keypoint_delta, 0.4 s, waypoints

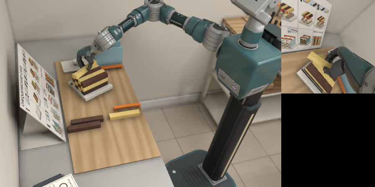R -178 958 1179, 0 100 1, -86 -1 51, 17, tips 15 30 124, 24 62 125, 6 62 125, -10 42 56, -22 42 51. Base. Camera 1128, 7 68 73, 100 -10 0

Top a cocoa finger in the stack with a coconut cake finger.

R536503506485501503518501497t501508498i500497499m500496498r500500500l500500500 B500500500
